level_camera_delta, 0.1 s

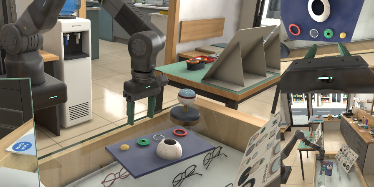R 19 377 805, 0 100 1, -74 1 -67, 71. Camera 1264, 2 35 94, 100 -4 0

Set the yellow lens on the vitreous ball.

R471521464500500500500
